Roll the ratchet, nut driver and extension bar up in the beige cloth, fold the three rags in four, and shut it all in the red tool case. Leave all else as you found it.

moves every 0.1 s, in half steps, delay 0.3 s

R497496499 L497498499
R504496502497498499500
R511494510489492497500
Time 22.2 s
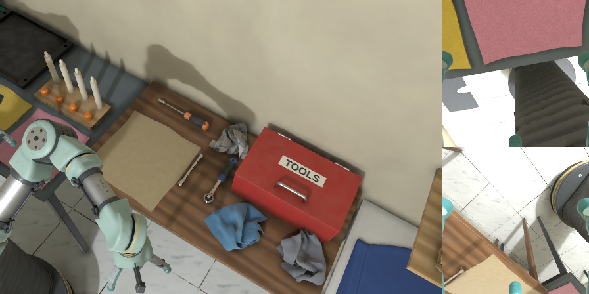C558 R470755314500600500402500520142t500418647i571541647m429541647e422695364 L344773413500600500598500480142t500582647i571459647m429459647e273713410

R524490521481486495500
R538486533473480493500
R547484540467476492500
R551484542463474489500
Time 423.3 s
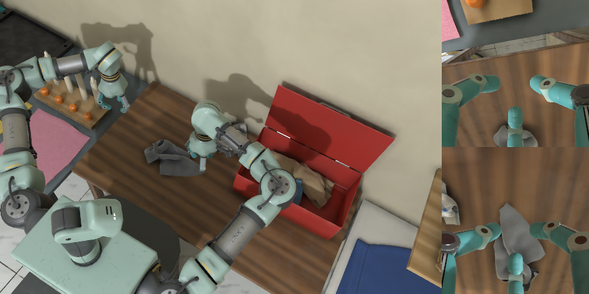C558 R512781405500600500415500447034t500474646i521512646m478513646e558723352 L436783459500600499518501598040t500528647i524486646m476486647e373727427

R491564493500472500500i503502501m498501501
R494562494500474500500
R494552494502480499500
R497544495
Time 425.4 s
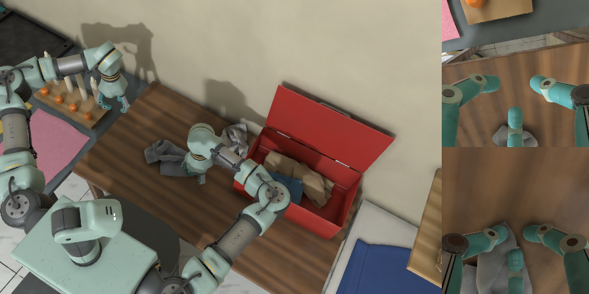C558 R510805405500600501433501426020t500483646i515509647m483510646e559744353 L436783459500600499518501598040t500528647i524486646m476486647e373727427

Rt500504500i495497499m504498500
Rt500504500i495497499m504498500
Rt500504501i495497500m503498501
Rt500504500m503498500
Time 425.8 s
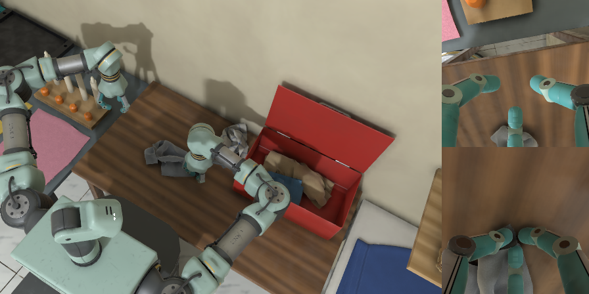C558 R510805405500600501433501426008t500489646i510506647m488507646e559744353 L436783459500600499518500598040t500528647i524486646m476486647e373727427

Rt500505500i495497500m504497500
Rt500501499i494496499m505497499
Rt500506497i493495496m506496497
Rt500516491i481489486m518489488
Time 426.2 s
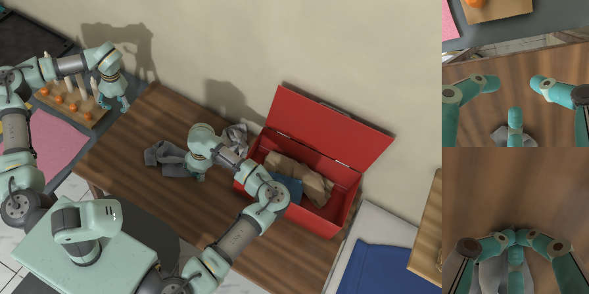C558 R510805405500600501433501426002t500492648i506504648m490506647e559744353 L436783459500600500518500598040t500528647i524486646m476486647e373727427

Rt500525485i472484475m528484478
R501504497t500527482i469482471m530482474
Rt500525483i470482472
R502502499
Ri471481473m529481476
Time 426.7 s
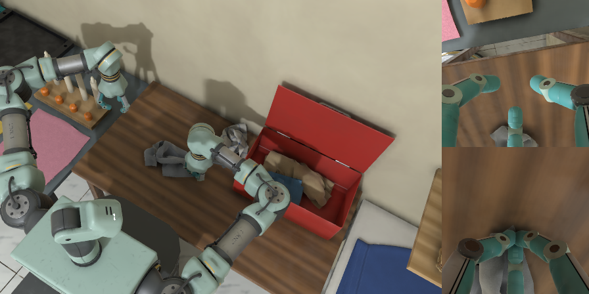C558 R510805405500600501433501426000t500495647i504503647m491505647e558744354 L436783459500600499518501598040t500528647i524486646m476486647e373727427

R502502499
hold
R500502500
hold
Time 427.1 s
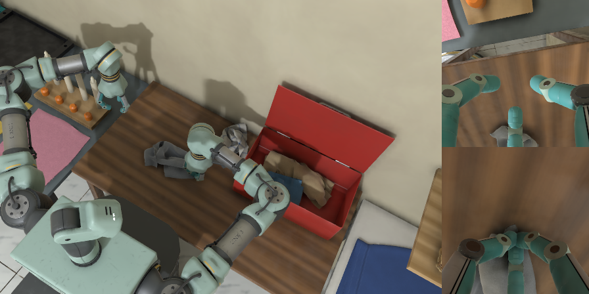C558 R509805405500600501433501426000t500495646i502505647m491505646e558744354 L436783459500600500518500598040t500528647i524486646m476486647e373727427

R500502500
R500502500
hold
R502502499
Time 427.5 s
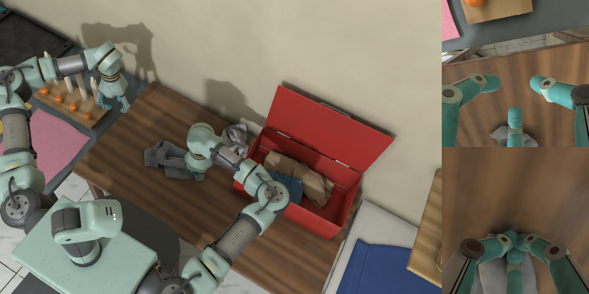C558 R509805405500600501433501426000t500495646i500505646m490504646e558744354 L436783459500600499518500598040t500528647i524486646m476486647e373727427

R502502499
R500502500
hold
hold
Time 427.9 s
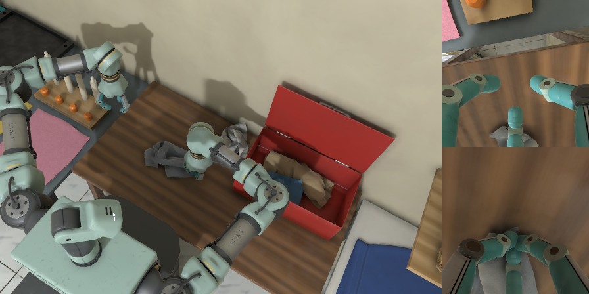C558 R509805405500600501433501426000t500495646i500505646m490503646e558744354 L436783459500600499518501598040t500528647i524486646m476486647e373727427

hold
R501498497
R499492498
R500482500
R498470501
R497458499i476480475m532485475
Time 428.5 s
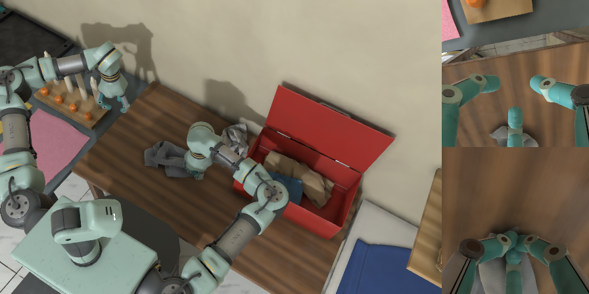C558 R509805406500600500433501426000t500495646i500505646m490503646e558744354 L436783459500600499518500598040t500528647i524486646m476486647e373727427

R496452500
R496450500
R497448502t500520486i482479480m532492477
R498448501t500514490i491480486m525500485
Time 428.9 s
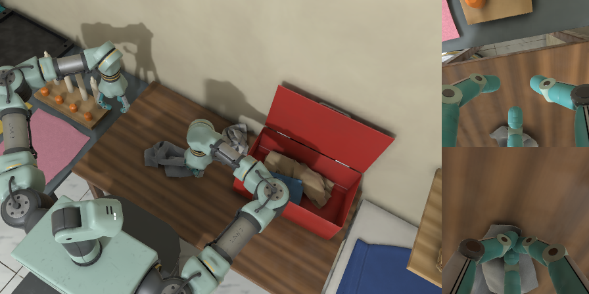C558 R509801406500600500433500426000t500497646i495506643m488499646e557739355 L436783459500600499518501598040t500528647i524486646m476486647e373727427

R497448499
R497450499t500503498i504486498m514507496
R496450500t500489506i519495509m501515505
R497450502
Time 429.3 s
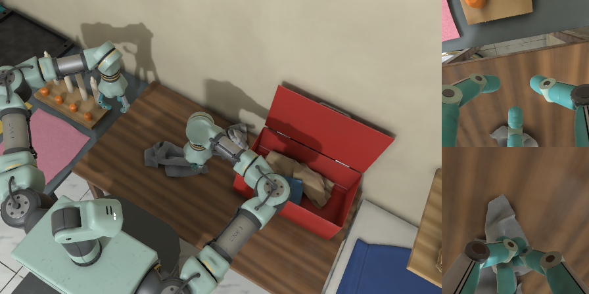C558 R508792407500600500433501426009t500506641i484507638m494488641e556733355 L436783459500600499518501598040t500528647i524486646m476486647e373727427

R497450502
R497454499
R497458499
R497468499t500497501i513496505m507509500
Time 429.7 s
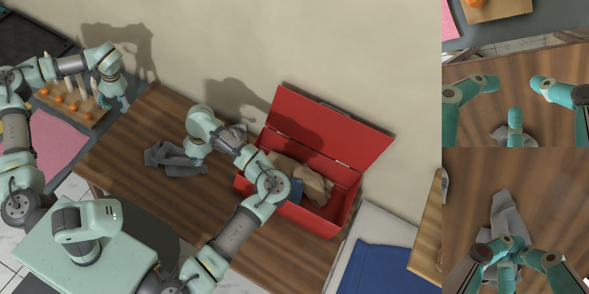C558 R508784407500600500433501426003t500501644i488506640m489491646e555726355 L436783459500600499518501598040t500528647i524486646m476486647e373727427

R499478498
R499488498t500498500i511495504m508508499
R501494497t500499500i510495504m509507499
Ri509495503
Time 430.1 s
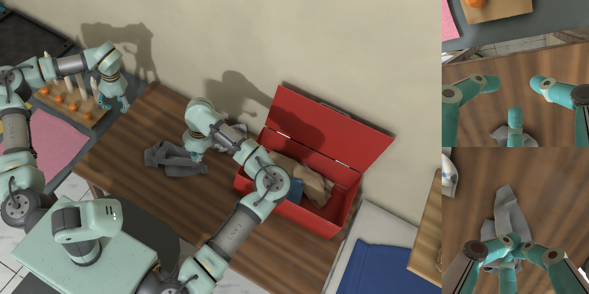C558 R507777408500600500433501426001t500498646i492507642m488494647e554722355 L436783459500600499518501598040t500528647i524486646m476486647e373727427

Rm510507498
Rt500499500
hold
Ri508495503
Rm510506498
Rt500498500i506501503m506502498
R502502496t500488502i515506505m498507500
R502506496t500475502i527513505m487514501
R504514495t500472502i527512504m481518501
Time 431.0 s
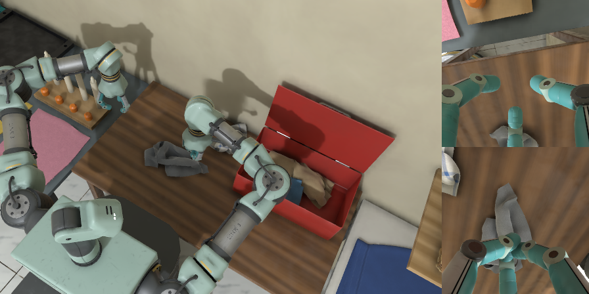C558 R507777408500600500433500426001t500498645i492507641m488493646e554721355 L436783459500600499518501598040t500528647i524486646m476486647e373727427

R506520494t500479500i524507501m486517500
R508526493t500490500i515502501
R509528495i509500501
R509530495i504499500
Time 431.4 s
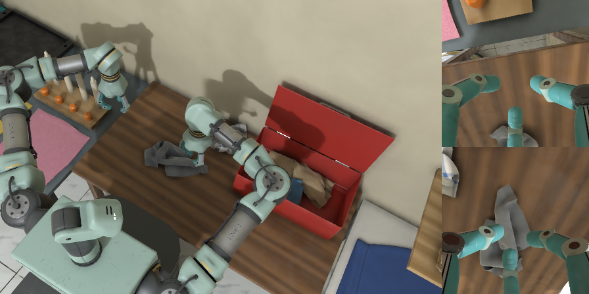C558 R508779408500600500433500426040t500470647i519518646m474509647e554723355 L436783459500600499518501598040t500528647i524486646m476486647e373727427

R509532495t500501500m500501500
R509532495
R509532495
R509532495i500499500
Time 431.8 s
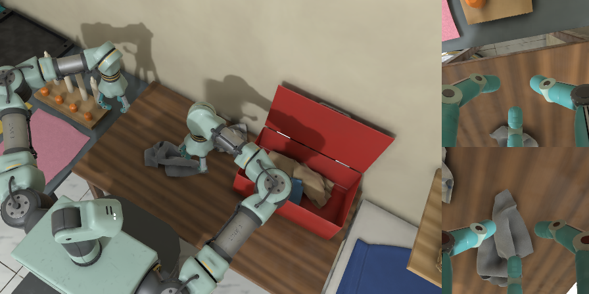C558 R509785407500600500433500426050t500467647i528517646m471515646e556727354 L436783459500600499518501598040t500528647i524486646m476486647e373727427

R509530495m501500500
R508526493
R506522494
R504516495
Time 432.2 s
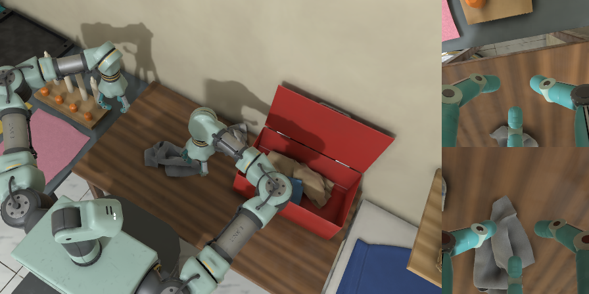C558 R511791407500600500433500426049t500468647i528516646m472516646e557732354 L436783459500600499518501598040t500528647i524486646m476486647e373727427

R502510496
hold
hold
hold
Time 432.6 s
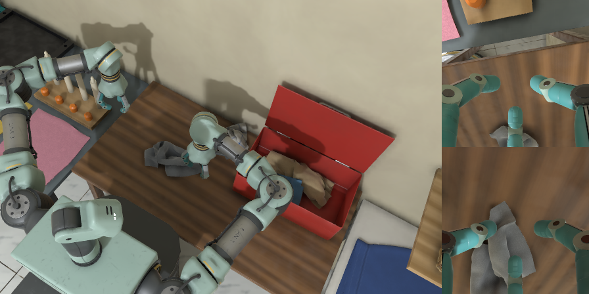C558 R511794406500600500433500426048t500468647i528516646m472516646e558735353 L436783459500600499518501598040t500528647i524486646m476486647e373727427

R502502496
R502510496
R501520495500502500500
R500526493500504500500
R500530493500506500500
R500530493501506502500
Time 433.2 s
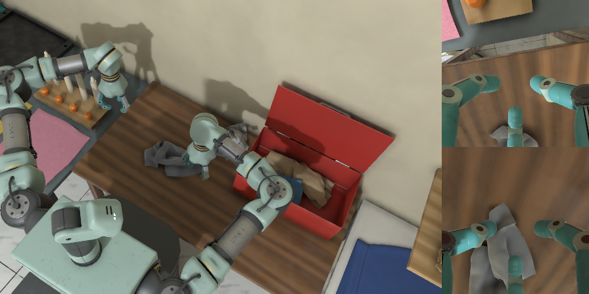C558 R512795406500600500433501426048t500468647i528516646m472516646e558736353 L436783459500600499518500598040t500528647i524486646m476486647e373727427

R500532493500506500500
R500530493500506500500
R500526493500506500500
R500518496
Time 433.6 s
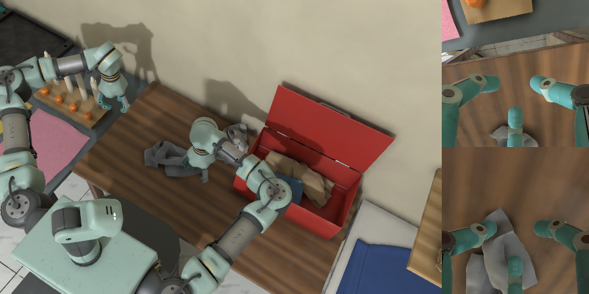C558 R511801405500600500431500428048t500468647i528516646m472516646e559740353 L436783459500600499518501598040t500528647i524486646m476486647e373727427

R502512496
R501504497
hold
hold
